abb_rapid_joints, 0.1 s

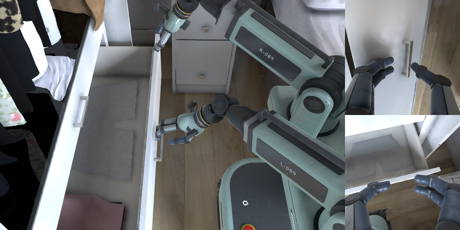R joints 38 104 23 12 -76 63, 511 -462 629, 49 -12 -86, -19 -98 3, 45, tips 0 -32 130, 12 30 131, -12 30 131. L joints -52 80 5 -39 -55 67, 478 -168 476, 69 -4 -72, -72 0 -69, 36, tips 0 27 145, 12 -27 146, -12 -27 146. Torso joints 219. Camera 437 457 1383, 2 -62 -78, -100 -2 -1
T_ROB_R: MoveAbsJ [37.5,104.5,23.2,12.0,-76.2,63.1], vmax, fine, tool0;
T_ROB_R: g_MoveTo 44.8;
T_ROB_R: Set_thumb [0.0,-31.6,129.8];
T_ROB_R: Set_index [11.5,30.4,130.5];
T_ROB_R: Set_middle [-11.5,30.4,130.5];
T_ROB_L: MoveAbsJ [-51.7,79.8,5.2,-39.3,-54.6,67.0], vmax, fine, tool0;
T_ROB_L: g_MoveTo 36.1;
T_ROB_L: Set_thumb [0.0,26.6,145.5];
T_ROB_L: Set_index [11.5,-26.6,146.3];
T_ROB_L: Set_middle [-11.5,-26.5,146.3];
Set_torso [218.9];

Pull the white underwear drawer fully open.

T_ROB_R: MoveAbsJ [37.5,104.5,23.4,11.9,-76.3,63.1], vmax, fine, tool0;
T_ROB_R: g_MoveTo 45.7;
T_ROB_R: Set_thumb [0.0,-31.6,129.7];
T_ROB_R: Set_index [11.5,30.7,130.6];
T_ROB_R: Set_middle [-11.5,30.7,130.6];
T_ROB_L: MoveAbsJ [-50.0,89.1,11.5,-26.3,-58.2,55.1], vmax, fine, tool0;
T_ROB_L: g_MoveTo 35.8;
T_ROB_L: Set_index [11.5,-26.3,146.2];
T_ROB_L: Set_middle [-11.5,-26.2,146.2];
